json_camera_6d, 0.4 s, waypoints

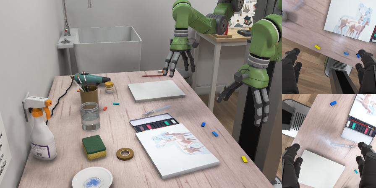R 169 -100 1191, 0 96 29, -73 19 -65, 126, tips 18 -74 147, 18 74 147, -18 74 147, -18 -74 147. L 319 48 871, -15 88 44, -56 -44 70, 126, tips 18 74 147, 18 -74 147, -18 -74 147, -18 74 147. Base. Camera 592, 0 -91 -42
{"right": {"position": [0.169, -0.100, 1.191], "rotation": [0.681, 0.210, -0.701, -0.732, 0.194, -0.653], "gripper": 0.126, "thumb": [0.018, -0.074, 0.147], "index": [0.018, 0.074, 0.147], "middle": [-0.018, 0.074, 0.147], "ring": [-0.018, -0.074, 0.147]}, "left": {"position": [0.319, 0.048, 0.871], "rotation": [-0.812, 0.145, -0.565, -0.564, -0.443, 0.697], "gripper": 0.126, "thumb": [0.018, 0.074, 0.147], "index": [0.018, -0.074, 0.147], "middle": [-0.018, -0.074, 0.147], "ring": [-0.018, 0.074, 0.147]}, "base": [0.000, 0.000, 0.000]}

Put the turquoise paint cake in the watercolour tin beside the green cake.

{"right": {"position": [0.168, -0.100, 1.191], "rotation": [0.681, 0.210, -0.702, -0.732, 0.195, -0.652], "gripper": 0.126, "thumb": [0.018, -0.074, 0.147], "index": [0.018, 0.074, 0.147], "middle": [-0.018, 0.074, 0.147], "ring": [-0.018, -0.074, 0.147]}, "left": {"position": [0.318, 0.049, 0.871], "rotation": [-0.812, 0.146, -0.564, -0.564, -0.442, 0.697], "gripper": 0.126, "thumb": [0.018, 0.074, 0.147], "index": [0.018, -0.074, 0.147], "middle": [-0.018, -0.074, 0.147], "ring": [-0.018, 0.074, 0.147]}, "base": [0.024, 0.017, -0.217]}
